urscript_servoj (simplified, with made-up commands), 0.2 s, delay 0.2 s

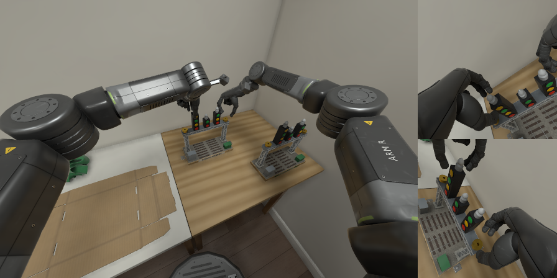R joints 103 30 -108 47 133 -58 -42, 670 -206 203, -5 7 -100, 65 76 2, 36, tips 15 21 124, 24 72 126, 7 72 125, -10 40 66, -21 39 60. L joints 102 3 -91 68 55 -82 81, 630 -41 251, 11 -1 -99, -97 -22 -11, 36, tips 15 -21 124, 23 -72 125, 6 -72 125, -10 -40 66, -21 -39 60. Torso joints 255. Base. Head -10 40. Camera 115 -16 588, 70 -13 -70, -17 -98 1
right: servoj([1.8012, 0.5163, -1.8792, 0.8163, 2.3137, -1.0063, -0.7248])
right: rq_move(158)
right: set_thumb([0.015, 0.021, 0.124])
right: set_index([0.024, 0.072, 0.126])
right: set_middle([0.007, 0.072, 0.125])
right: set_ring([-0.010, 0.040, 0.066])
right: set_little([-0.021, 0.039, 0.060])
left: servoj([1.7849, 0.0477, -1.5869, 1.1908, 0.9635, -1.4399, 1.4132])
left: rq_move(159)
left: set_thumb([0.015, -0.021, 0.124])
left: set_index([0.023, -0.072, 0.125])
left: set_middle([0.006, -0.072, 0.125])
left: set_ring([-0.010, -0.040, 0.066])
left: set_little([-0.021, -0.039, 0.060])
set_torso([0.255])
set_base([0.000, 0.000, 0.0000])
set_head([-0.1762, 0.6967])

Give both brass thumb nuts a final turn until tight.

right: servoj([1.7817, 0.5094, -1.8697, 0.8027, 2.3109, -1.0009, -0.7455])
right: rq_move(164)
right: set_thumb([0.015, 0.022, 0.124])
right: set_index([0.024, 0.071, 0.125])
right: set_middle([0.007, 0.071, 0.125])
left: servoj([1.7268, 0.0535, -1.5873, 1.1738, 0.9535, -1.5926, 1.6562])
left: rq_move(187)
left: set_thumb([0.016, -0.030, 0.123])
left: set_index([0.023, -0.066, 0.125])
left: set_middle([0.006, -0.067, 0.124])
left: set_ring([-0.010, -0.040, 0.065])
left: set_little([-0.021, -0.039, 0.058])
set_base([0.000, 0.000, -0.0002])
set_head([-0.1790, 0.6967])
